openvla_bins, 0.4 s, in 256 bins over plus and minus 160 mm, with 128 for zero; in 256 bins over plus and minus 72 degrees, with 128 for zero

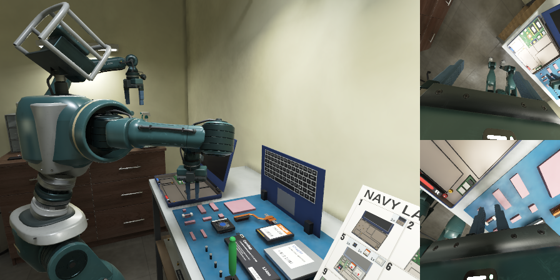R -68 222 971, 1 97 22, 99 1 -10, 22. L -399 -199 1300, 1 98 21, 78 13 -61, 110. Base. Camera 490, -1 -98 -21

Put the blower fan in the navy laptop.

174 139 72 128 185 141 185 128 128 128 128 128 128 255 128 128 128
